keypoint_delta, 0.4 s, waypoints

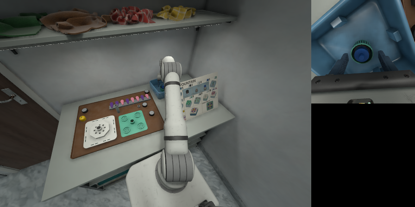R 70 641 819, 0 100 0, -100 0 1, 73. Base. Camera 707, 0 74 67, 100 0 0

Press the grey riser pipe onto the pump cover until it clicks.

R431442450463500501535500500 B500500500
